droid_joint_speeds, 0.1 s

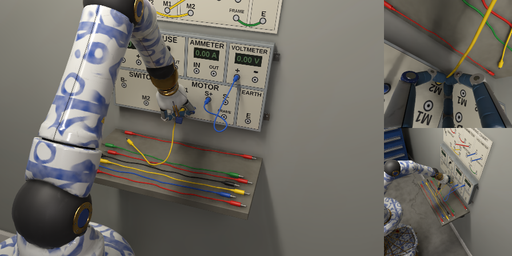R joints 2 32 6 99 -17 14 -75, 679 19 956, 58 0 -82, -4 100 -3, 1, tips 0 -12 132, 1 2 133, -9 6 132. Torso joints 520. Base. Camera -290 -312 1456, 85 25 -47, 30 -95 5

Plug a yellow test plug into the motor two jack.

[0.00, 0.01, 0.00, -0.01, 0.00, 0.00, 0.00, 1.00, 0.000, 0.000, 0.000, 0.000, 0.000, 0.000, 0.000, 0.000, 0.000, 0.000, 0.000, 0.000, 0.00]
